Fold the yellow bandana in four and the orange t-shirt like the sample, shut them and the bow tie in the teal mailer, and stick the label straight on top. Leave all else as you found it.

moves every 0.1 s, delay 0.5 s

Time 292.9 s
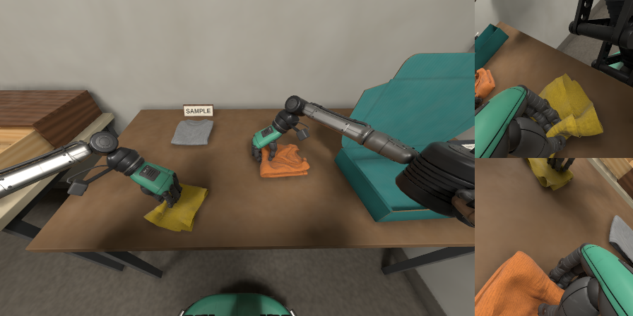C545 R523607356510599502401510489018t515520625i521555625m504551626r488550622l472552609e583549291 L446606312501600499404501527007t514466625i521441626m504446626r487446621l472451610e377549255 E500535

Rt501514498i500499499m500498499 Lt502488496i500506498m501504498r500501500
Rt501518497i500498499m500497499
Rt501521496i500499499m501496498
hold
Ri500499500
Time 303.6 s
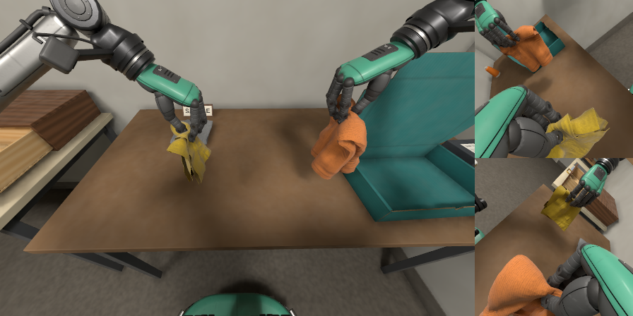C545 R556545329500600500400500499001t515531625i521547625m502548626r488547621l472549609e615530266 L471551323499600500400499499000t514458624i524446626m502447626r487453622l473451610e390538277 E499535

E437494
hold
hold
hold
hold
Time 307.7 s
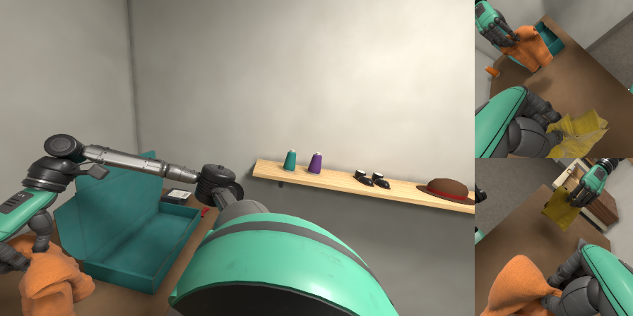C515 R407575308500600500478500402001t515531625i521547625m502548626r488547621l472549609e488545350 L394582225500600499478499403000t514458624i524446626m502447626r487453622l473451610e426556134 E423514

Re502483498 Le505484501
Re502484498 Le505485501
Re501484498 Le505485501
Re501484497 Le505485501
R500499500e501483497 L500499500e505484501
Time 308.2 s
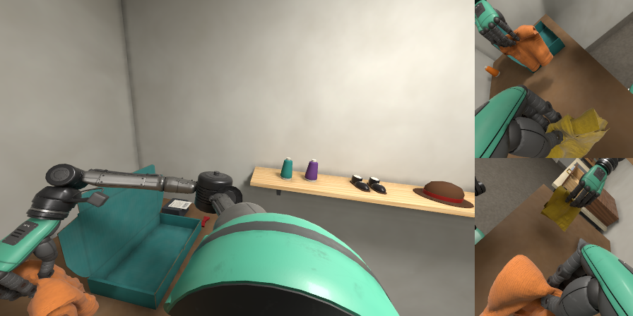C515 R403587309500600500478500402001t515531625i521547625m502548626r488547621l472549609e485549350 L390594226500600499478499403000t514458624i524446626m502447626r487453622l473451610e425559134 E423514

Re501482497 Le504483502
Re500482497 Le504483502
Re500484498 Le503485502
Re500488498 Le503488501
Re500491498 L500500499e502491501
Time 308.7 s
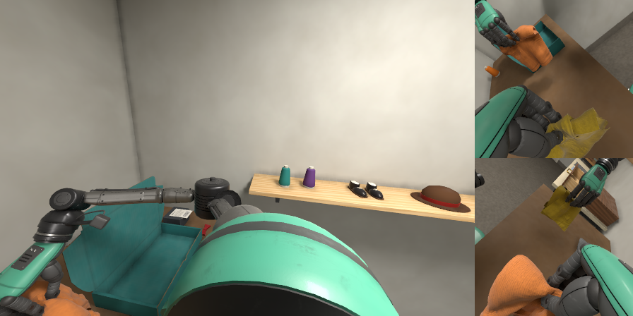C514 R399599310500600500478500402001t515531625i521547625m502548626r488547621l472549609e483552349 L386605227500600500478500403000t514458624i524446626m502447626r487453622l473451610e425563135 E423514

Re500492499 Le502492501
hold
R500498500e500495499 Le501495501
Re501495500
hold
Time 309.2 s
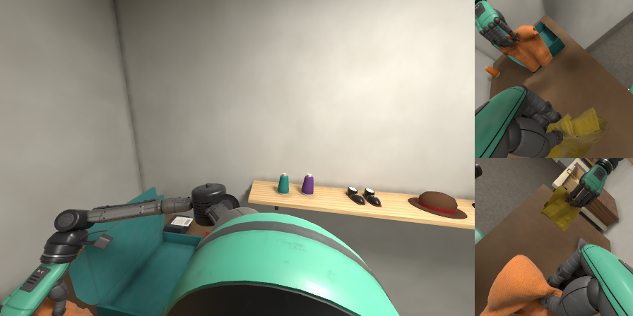C514 R397610310500600499478500402001t515531625i521547625m502548626r488547621l472549609e481555349 L384617227500600500478500403000t514458624i524446626m502447626r487453622l473451610e424567137 E423514

L501500500
hold
hold
hold
hold
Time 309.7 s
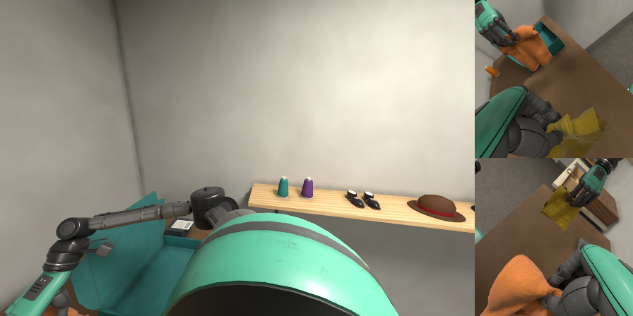C514 R397614311500600499478499402001t515531625i521547625m502548626r488547621l472549609e480557348 L384621227500600500478500403000t514458624i524446626m502447626r487453622l473451610e425568138 E423514

E507503
E528514
E560531
E595550
E622564
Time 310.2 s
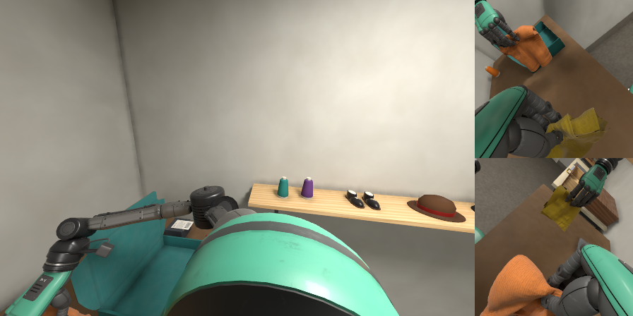C514 R397615311500600499478499402001t515531625i521547625m502548626r488547621l472549609e480556348 L384621227500600500478500403000t514458624i524446626m502447626r487453622l473451610e425568137 E423514

E637572
E635571
E617561
E585544
hold
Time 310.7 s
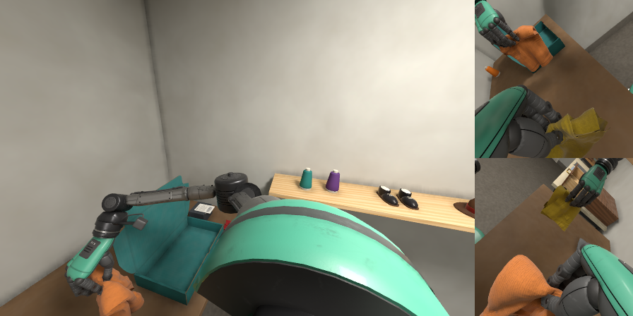C519 R414612328500600500461500408001t515531625i521547625m502548626r488547621l472549609e502554350 L386619249500600500460500408000t514458624i524446626m502447626r487453622l473451610e409566153 E433520

hold
hold
hold
hold
hold
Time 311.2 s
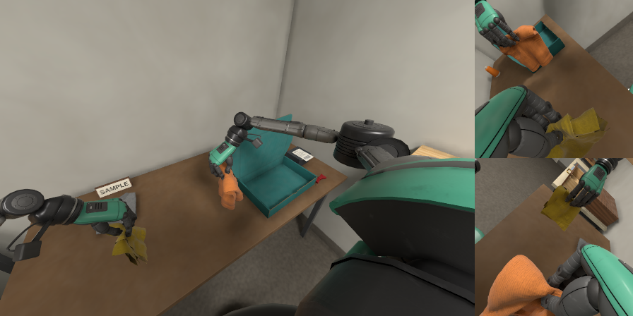C539 R490605361500600500413499450001t515531625i521547625m502548626r488547621l472549609e574547326 L420612314500600500413500450000t514458624i524446626m502447626r487453622l473451610e382559223 E470539

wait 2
R501500498 L501499499 B501500500
R502500496 L502499497 B503500500
R503499494 L503500494 B506500500
R504499493 L503500492 B509500501
R505500492 L504500491 B511500501
R506501490 L506500490 B513500501
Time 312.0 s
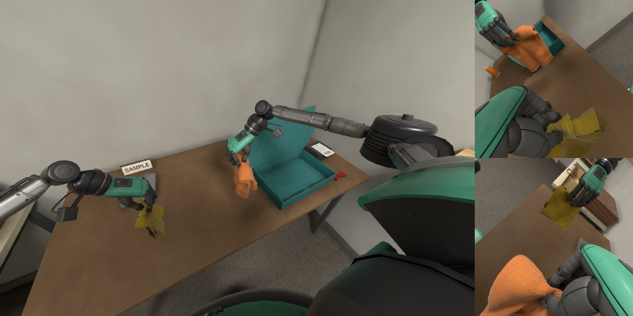C541 R500604362500600500410499457001t515531625i521547625m502548626r488547621l472549609e582546320 L427611320500600500410500457000t514458624i524446626m502447626r487453622l473451610e382558233 E474541

R507500487 L507500488 B514500500
R508499486 L507499486500501500500 B516500501
R508499485 L508499486 B516500501
R507500485 L508500486 B516500501
R507500486 L507501487 B515500501
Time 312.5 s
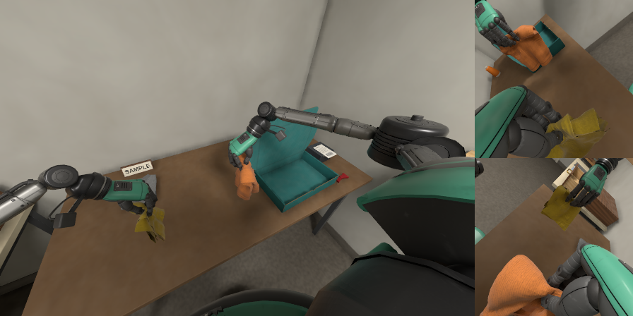C541 R503604358500600500410500457001t515531625i521547625m502548626r488547621l472549609e585546318 L429611317500600500410500457000t514458624i524446626m502447626r487453622l473451610e381558230 E474541

R507500487 L507500487 B515500501
R507499488500501500500 L506499488 B514500501
R506499489 L506499490 B512500500
R504499492 L504499492 B509500500
R503500494 L503499493 B506500500
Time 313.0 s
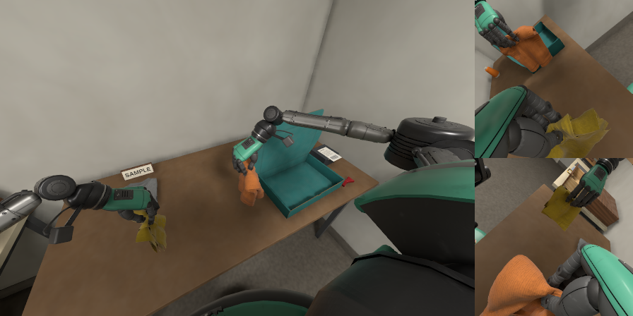C541 R506605351499600500410500457001t515531625i521547625m502548626r488547621l472549609e591545313 L433611310500600500409500458000t514458624i524446626m502447626r487453622l473451610e380558225 E474541

R502499495 L502499495 B504500500
hold
hold
L500500500
hold
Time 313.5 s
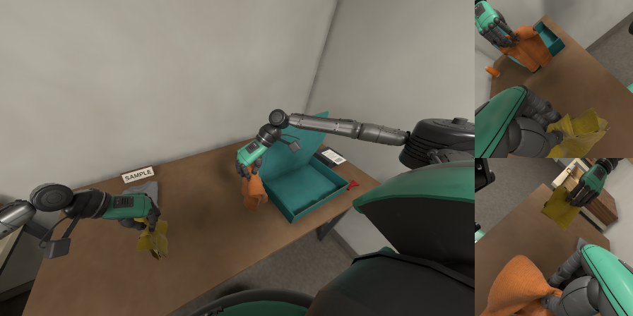C541 R509604346499600500409499458001t515531625i521547625m502548626r488547621l472549609e596543310 L435611305500600500409500458000t514458624i524446626m502447626r487453622l473451610e379557221 E474541

R500500500
hold
hold
hold
hold
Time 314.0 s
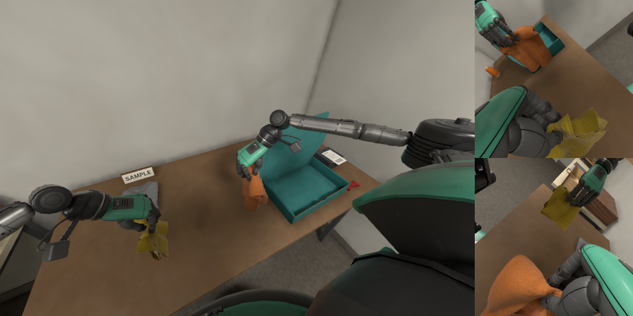C541 R509604345499600500409499458001t515531625i521547625m502548626r488547621l472549609e596543310 L436611304500600500409500458000t514458624i524446626m502447626r487453622l473451610e378557221 E474541

B500498500
B500494500
B500487500
B500479500
B500471500
B499464499
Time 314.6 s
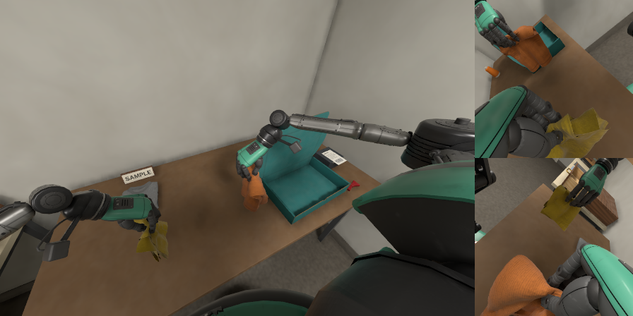C541 R509604345499600500409499458001t515531625i521547625m502548626r488547621l472549609e596543310 L436611304500600500409500458000t514458624i524446626m502447626r487453622l473451610e378557221 E474541

B499458499
B499453499
B500450500
B500446500
B500443499
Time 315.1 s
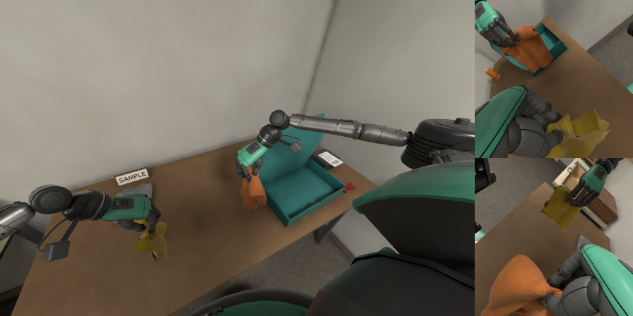C541 R509604345500600500409500457001t515531625i521547625m502548626r488547621l472549609e595543310 L436611304500600500409500458000t514458624i524446626m502447626r487453622l473451610e377557220 E474541

B499441499
B499441499
B499441500
B499442499
B499444499
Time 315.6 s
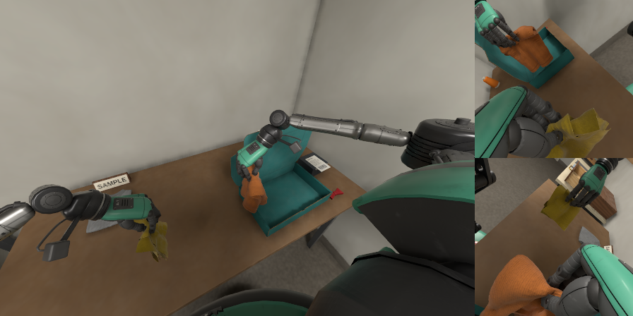C541 R509604345500600500409500457001t515531625i521547625m502548626r488547621l472549609e594543309 L436611304500600500409500458000t514458624i524446626m502447626r487453622l473451610e376557220 E474541

B499447499
B500451500
B500456500
B500462500
B499469499
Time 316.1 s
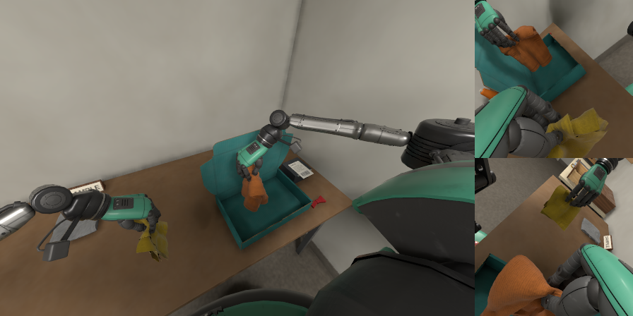C541 R509604345499600500409499458001t515531625i521547625m502548626r488547621l472549609e593543309 L435611304500600500409500458000t514458624i524446626m502447626r487453622l473451610e375557219 E474541

B499476499
B500483500
B500490500
hold
hold
